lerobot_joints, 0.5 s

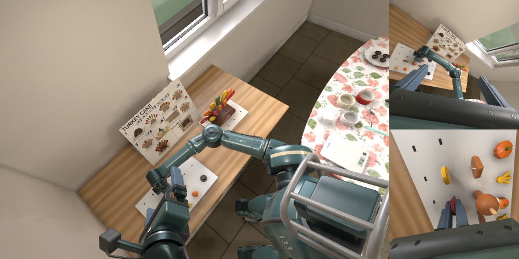R joints 84 24 -90 65 -92 86 -11, 573 -153 69, -3 2 -100, -78 62 4, 9. L joints 130 8 -55 44 -67 95 -144, 449 -23 651, 22 -74 -63, -51 -64 57, 110. Torso joints 377. Base. Camera 338 65 1114, 9 -47 -88, -100 -4 -8
{"right_j1.pos": 84.1, "right_j2.pos": 24.2, "right_j3.pos": -90.1, "right_j4.pos": 64.8, "right_j5.pos": -91.7, "right_j6.pos": 86.0, "right_j7.pos": -10.9, "right_grip.pos": 8, "left_j1.pos": 129.6, "left_j2.pos": 7.9, "left_j3.pos": -54.9, "left_j4.pos": 43.8, "left_j5.pos": -67.5, "left_j6.pos": 95.4, "left_j7.pos": -144.2, "left_grip.pos": 100, "t1.pos": 377.3, "forward.pos": 0.0, "left.pos": 0.0, "turn_left.pos": 0.0}

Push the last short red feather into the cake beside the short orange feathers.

{"right_j1.pos": 87.4, "right_j2.pos": 25.8, "right_j3.pos": -88.8, "right_j4.pos": 67.1, "right_j5.pos": -90.3, "right_j6.pos": 89.4, "right_j7.pos": -10.4, "right_grip.pos": 5, "left_j1.pos": 129.6, "left_j2.pos": 7.9, "left_j3.pos": -54.9, "left_j4.pos": 43.9, "left_j5.pos": -67.5, "left_j6.pos": 95.4, "left_j7.pos": -144.2, "left_grip.pos": 100, "t1.pos": 377.4, "forward.pos": 0.1, "left.pos": 0.1, "turn_left.pos": 0.0}
